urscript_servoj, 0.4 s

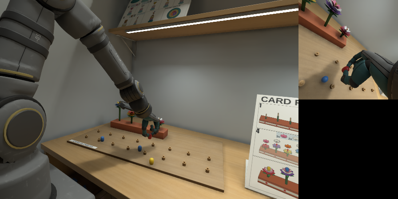R joints -22 14 -26 126 -31 7 45, 486 -32 69, 0 0 -100, 96 -29 0, 5, tips 15 26 91, 16 49 92, 5 37 53. Torso joints 498. Base. Camera -11 -340 314, 83 54 -16, 55 -83 5
servoj([-0.3891, 0.2422, -0.4558, 2.1974, -0.5338, 0.1157, 0.7875])
rq_move(240)
set_thumb([0.015, 0.026, 0.091])
set_index([0.016, 0.049, 0.092])
set_middle([0.005, 0.037, 0.053])
set_torso([0.498])
set_base([0.000, 0.000, 0.0000])

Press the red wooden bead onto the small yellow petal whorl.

servoj([-0.3136, 0.2128, -0.1784, 1.9688, -0.3486, 0.3615, 0.5590])
rq_move(255)
set_thumb([0.017, 0.042, 0.081])
set_index([0.018, 0.033, 0.082])
set_middle([0.005, 0.038, 0.053])
set_base([0.000, 0.000, -0.0003])
